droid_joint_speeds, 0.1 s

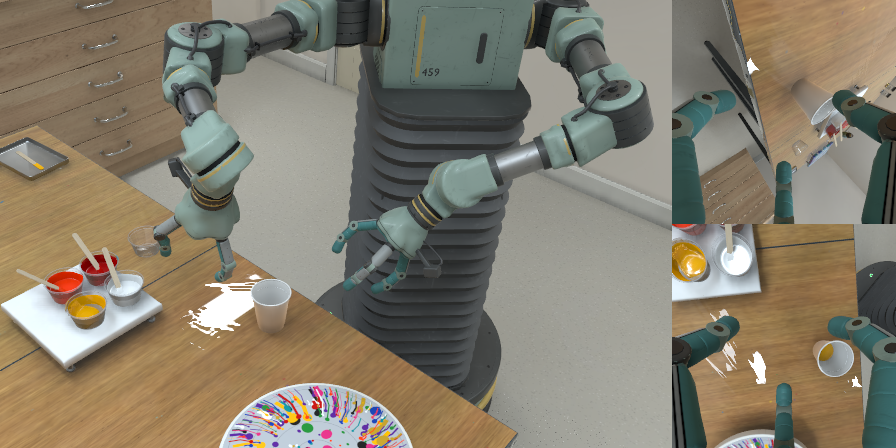R joints 97 51 -103 69 -138 134 49, 494 -469 202, -33 -18 -93, -17 98 -13, 91, tips 0 -54 146, 46 27 146, -47 27 147. L joints 90 2 -117 95 -119 25 81, 444 -209 109, 8 -67 -73, 90 -26 34, 99, tips 0 58 147, 50 -29 147, -50 -29 147. Torso joints 340. Camera 1423 -352 935, -80 8 -59, 7 100 5

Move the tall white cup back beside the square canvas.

[-0.52, 0.48, 0.77, 1.54, -0.10, -0.58, 1.56, 0.36, 0.000, 0.000, 0.000, 0.000, 0.000, 0.000, 0.000, 0.000, 0.000, 0.00, 0.01, 0.00, 0.00, 0.01, -0.01, -0.01, 0.30, 0.000, 0.000, 0.000, 0.000, 0.000, 0.000, 0.000, 0.000, 0.000, 0.000]
